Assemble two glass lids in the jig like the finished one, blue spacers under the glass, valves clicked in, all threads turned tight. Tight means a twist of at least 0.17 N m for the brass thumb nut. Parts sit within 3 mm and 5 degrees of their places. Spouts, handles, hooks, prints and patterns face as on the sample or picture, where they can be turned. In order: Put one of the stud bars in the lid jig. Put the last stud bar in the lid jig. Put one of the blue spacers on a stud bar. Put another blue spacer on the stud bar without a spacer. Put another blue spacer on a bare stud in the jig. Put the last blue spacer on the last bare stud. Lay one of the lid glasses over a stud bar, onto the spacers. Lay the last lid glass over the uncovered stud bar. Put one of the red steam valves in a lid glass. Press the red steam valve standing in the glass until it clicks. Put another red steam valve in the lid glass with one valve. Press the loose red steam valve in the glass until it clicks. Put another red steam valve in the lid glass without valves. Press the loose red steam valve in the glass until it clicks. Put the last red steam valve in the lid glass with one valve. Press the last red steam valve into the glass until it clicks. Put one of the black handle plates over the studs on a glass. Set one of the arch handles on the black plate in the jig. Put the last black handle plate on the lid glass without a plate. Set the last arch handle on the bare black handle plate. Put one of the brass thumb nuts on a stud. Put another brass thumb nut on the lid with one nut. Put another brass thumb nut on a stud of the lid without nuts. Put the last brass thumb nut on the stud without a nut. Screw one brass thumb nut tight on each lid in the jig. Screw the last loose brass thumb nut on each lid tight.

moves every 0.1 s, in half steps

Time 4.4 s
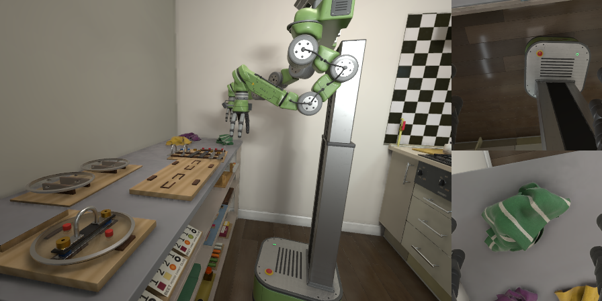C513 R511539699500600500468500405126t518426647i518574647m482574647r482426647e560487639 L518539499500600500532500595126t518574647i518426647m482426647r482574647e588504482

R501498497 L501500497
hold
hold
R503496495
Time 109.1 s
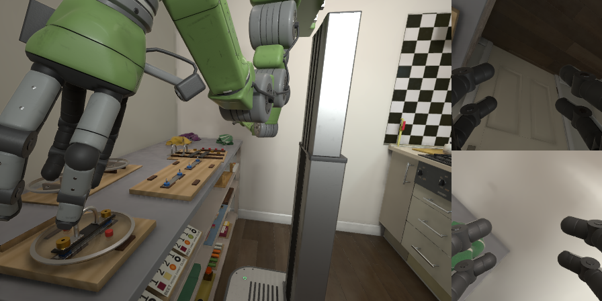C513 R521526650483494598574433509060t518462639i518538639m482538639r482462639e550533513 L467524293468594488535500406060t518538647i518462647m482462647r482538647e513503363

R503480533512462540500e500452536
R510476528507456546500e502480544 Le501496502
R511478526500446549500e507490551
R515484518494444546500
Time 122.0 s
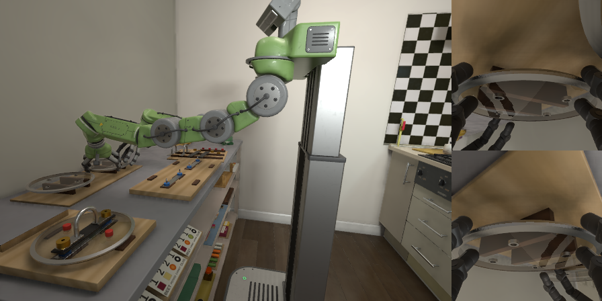C513 R374578511460581457573500432101t518442647i518558647m482558647r482442647e476531523 L368578478479581555406500465101t518559647i518442647m482442647r482558647e457530427

R501496489 L505498509
R502496489 L508498510
R502496489 L508498510
L507496508
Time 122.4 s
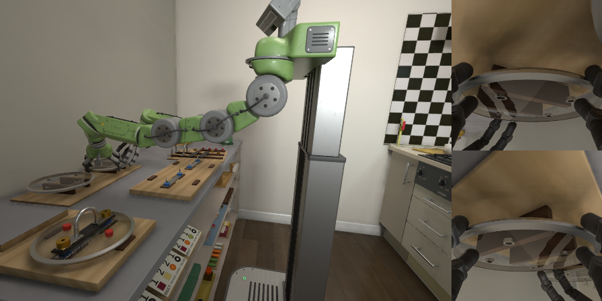C513 R374579510460581457573500431104t519438646i518558647m482558647r482442647e476531522 L368579479479581554407500464104t519562646i518442647m482442647r482558647e457530428

L506496506t499496500
Rt499505500
Lt499494501
R504494494t498506501 L508494504t498494501
R507482496t498506501 L510482505t498493501
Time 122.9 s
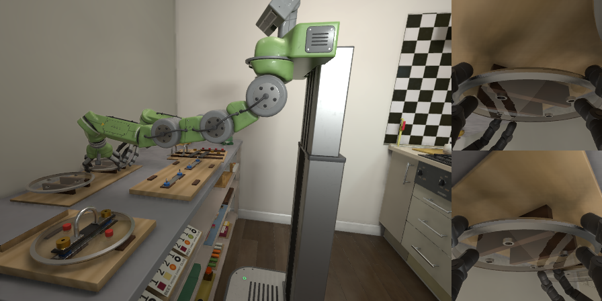C513 R374578510460581458572500431104t519438646i518558647m482558647r482442647e476531522 L368579479479581554407500464104t519562646i518442647m482442647r482558647e457530428

R514470497500496500500t498507501 L517470507503500501500t498493501
R532468500501492502500 L538466513503498501500
R550472504501488502500t498508501 L562474515501494502500t498492502
R565480510499486503500 L580480519501492502500
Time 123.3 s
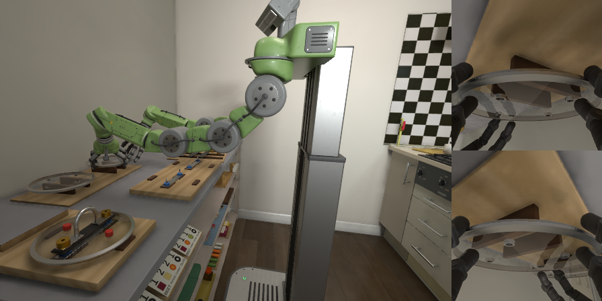C513 R381573511461581456575500434103t519439646i518558647m482558647r482442647e479535523 L376574480476581553409500459103t519560646i518442647m482442647r482558647e463538428

R571482510498486501500t498508502 L587484521501492502500t498492502
R573488509500484500500t499508502 L590488522500492500500
R571490510500482500500t499509502 L587488521502492499500t499492501
R571490510498482501500 L585488522503492501500
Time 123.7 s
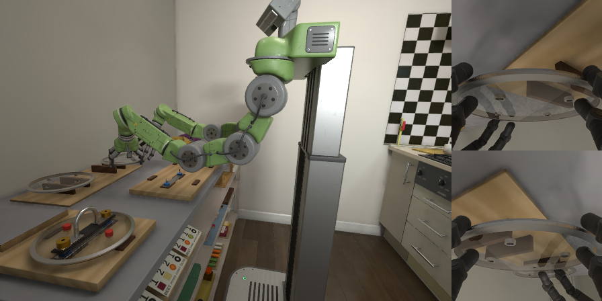C513 R395572515465581453581500441101t519441647i518558647m482558647r482442647e488542525 L393572484471581551413500451102t519560647i518442647m482442647r482558647e478550429

R570490508498484501500 L586488524503492501500
R570490508500484500500t498508501 L588488523500492500500t498492501
R571490510500482500500 L588488523500492500500
R570488508498482501500 L588488523502492499500
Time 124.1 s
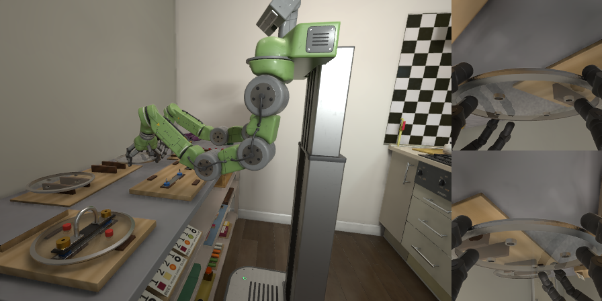C513 R410570519470581450586500448101t519441647i518558647m482558647r482442647e496547527 L411571487466581548418500443102t519559647i518442647m482442647r482558647e491558429

R570490508498482501500t498508500 L586490524502492499500t498491501
R568490507500484500500 L582490523502492499500t498491500
R561490505500484500500 L575490521501494502500
R547492501498486501500 L559490518501496502500
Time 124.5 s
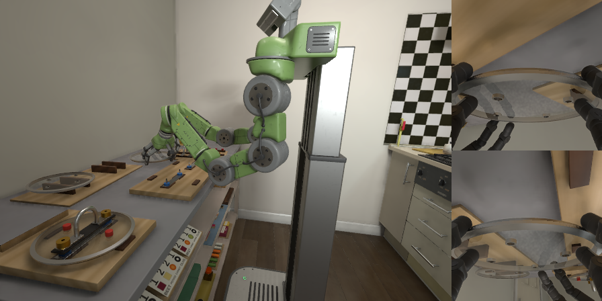C513 R423569522474581448590500456101t519441646i518559647m482558647r482442647e504549527 L426570490462581545423500436101t519559646i518442647m482442647r482558647e503562429

R534494499498490501500t498508501 L542490513502498499500
R518496496500492500500 L522494509
L509494508t498492501
hold
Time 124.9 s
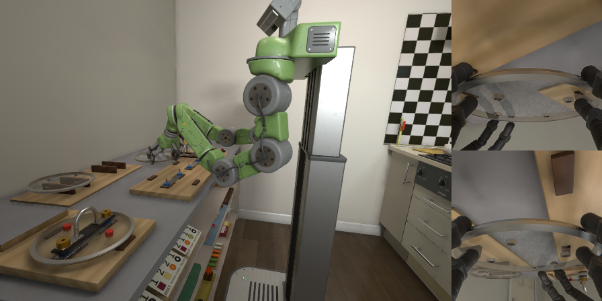C513 R426569523475581447591500458101t519441646i518559647m482558647r482442647e507548528 L430569491462581545424501435101t518558646i518442647m482442647r482558647e507563429

L504494505501504502500
hold
hold
Lt498492502
Rt497509502
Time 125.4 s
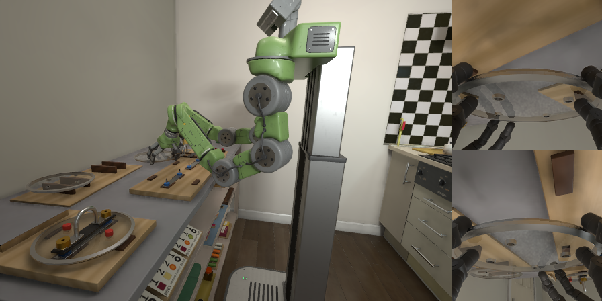C513 R426569523476581447591500458101t519441646i518559647m482558647r482442647e507548528 L430569491462581545424500435101t518559646i518442647m482442647r482558647e507563429

B499501499
B498503499
Rt498509501 B497504500
B496504500
